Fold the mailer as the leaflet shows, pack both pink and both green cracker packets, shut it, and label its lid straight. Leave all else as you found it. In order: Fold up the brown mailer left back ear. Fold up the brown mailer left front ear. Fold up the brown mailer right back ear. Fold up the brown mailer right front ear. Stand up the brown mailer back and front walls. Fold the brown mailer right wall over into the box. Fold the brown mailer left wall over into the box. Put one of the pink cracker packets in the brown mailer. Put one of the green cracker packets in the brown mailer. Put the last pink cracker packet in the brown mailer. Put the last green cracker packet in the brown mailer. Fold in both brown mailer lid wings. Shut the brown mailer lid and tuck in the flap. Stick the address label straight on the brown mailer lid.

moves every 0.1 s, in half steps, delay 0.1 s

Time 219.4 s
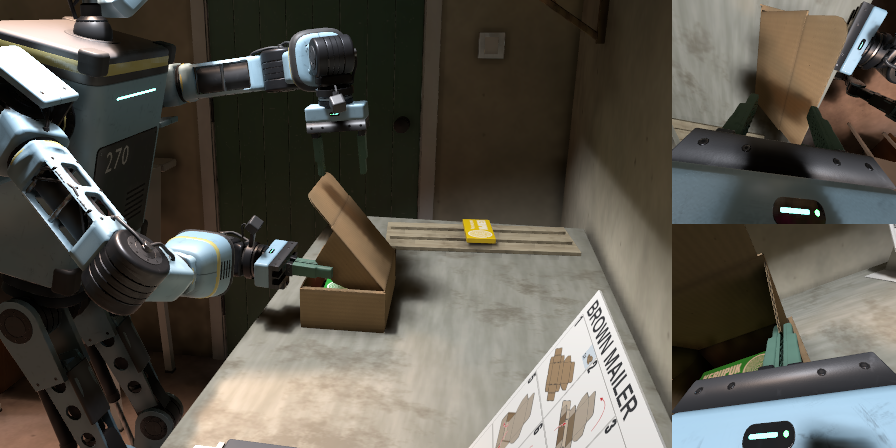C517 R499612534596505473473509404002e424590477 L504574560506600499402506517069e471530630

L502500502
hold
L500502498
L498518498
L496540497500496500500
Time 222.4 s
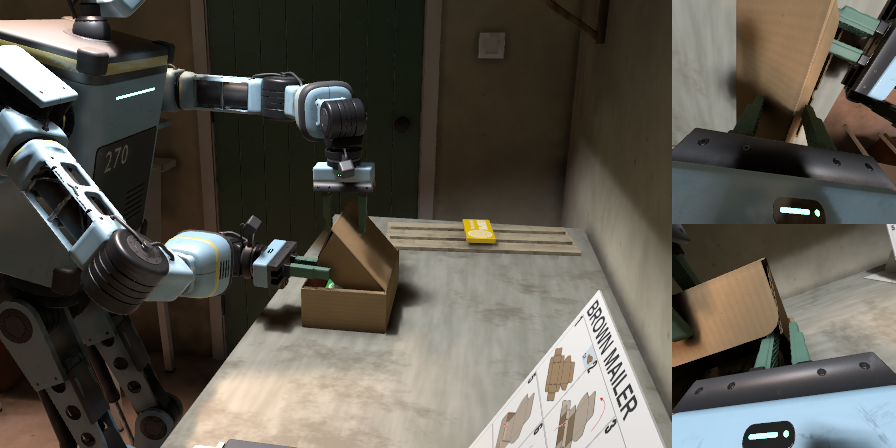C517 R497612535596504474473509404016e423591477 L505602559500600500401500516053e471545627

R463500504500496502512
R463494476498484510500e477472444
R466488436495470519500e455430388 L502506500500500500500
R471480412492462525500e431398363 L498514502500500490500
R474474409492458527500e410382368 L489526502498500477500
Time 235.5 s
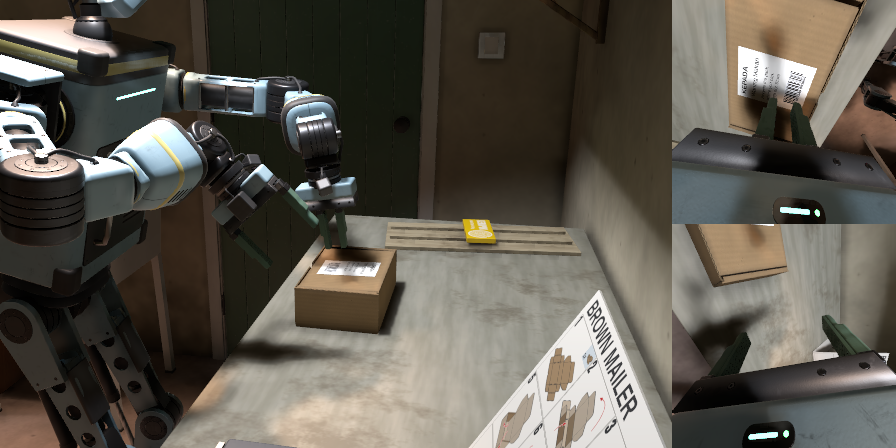C517 R482592513568573494572432487100e411554447 L501607566511599498402512517035e473544641

L516422555503500517540
L514424551504500515540
L507456530501500508529
L504486511
hold
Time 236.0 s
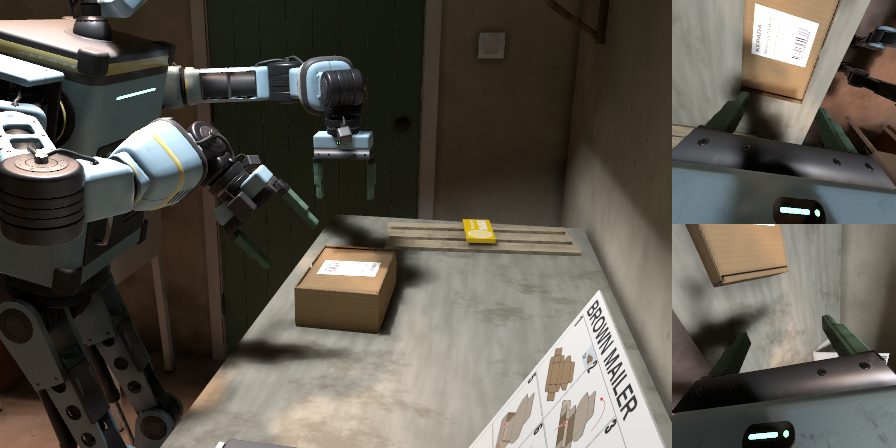C517 R482592513568573494572432487100e411554447 L505590578500600499402500518100e472538647

hold
hold
hold
hold
hold
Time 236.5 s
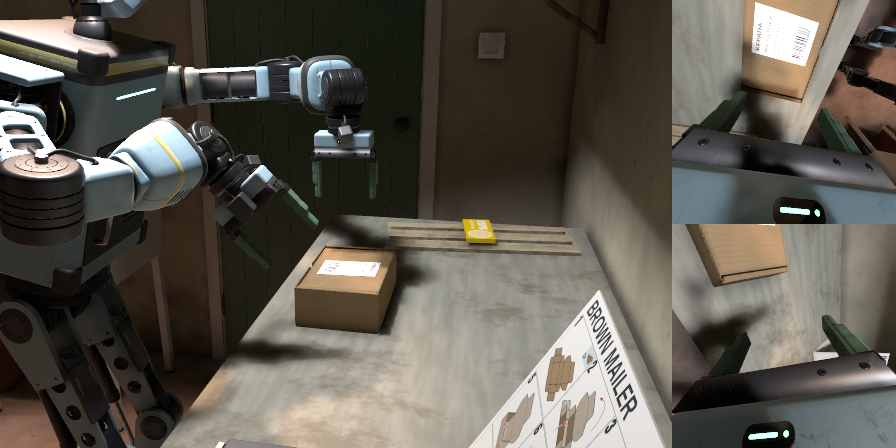C517 R482592513568573494572432487100e411554447 L505590578500600499402500518100e472538647

hold
hold
hold
hold
hold
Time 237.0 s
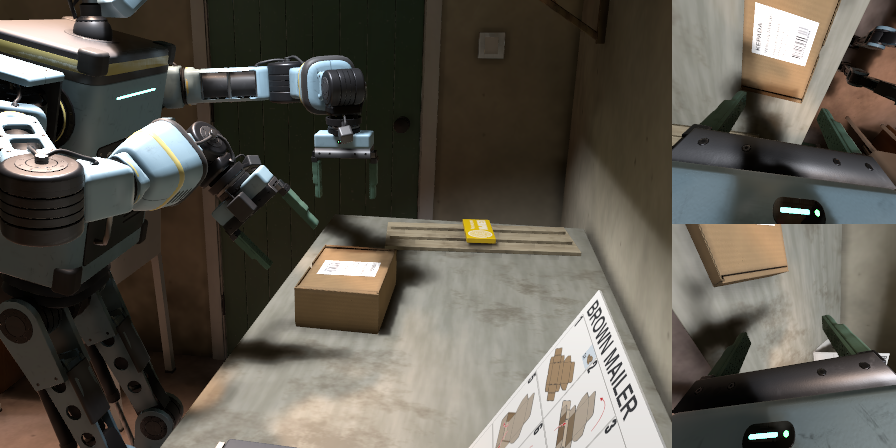C517 R482592513568573494572432487100e411554447 L505590577500600499402500518100e472538647

done
